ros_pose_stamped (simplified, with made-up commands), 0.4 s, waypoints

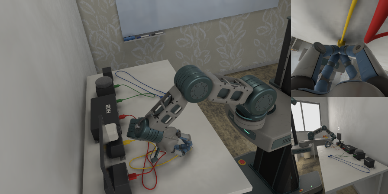R 423 30 33, -74 -1 -67, -25 -92 29, 8, tips 0 -13 157, 12 0 157, 0 13 158, -13 0 157. Base. Camera 705 646 778, -18 -80 -57, -94 31 -13
pose: {position: {x: 0.4230, y: 0.0300, z: 0.0335}, orientation: {x: 0.896, y: -0.176, z: -0.398, w: 0.085}}
gripper: {position: 0.0076}
thumb: {thumb_x: 0.0000, thumb_y: -0.0132, thumb_z: 0.1574}
index: {index_x: 0.0121, index_y: 0.0000, index_z: 0.1569}
middle: {middle_x: 0.0000, middle_y: 0.0134, middle_z: 0.1576}
ring: {ring_x: -0.0135, ring_y: 0.0000, ring_z: 0.1575}
base: {forward: 0.0000, left: 0.0000, turn_left: 0.000}

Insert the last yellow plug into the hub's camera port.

pose: {position: {x: 0.4230, y: 0.0322, z: 0.0304}, orientation: {x: 0.895, y: -0.208, z: -0.367, w: 0.148}}
gripper: {position: 0.0000}
thumb: {thumb_x: 0.0000, thumb_y: -0.0061, thumb_z: 0.1571}
index: {index_x: 0.0055, index_y: 0.0000, index_z: 0.1571}
middle: {middle_x: 0.0000, middle_y: 0.0057, middle_z: 0.1574}
ring: {ring_x: -0.0062, ring_y: 0.0000, ring_z: 0.1570}
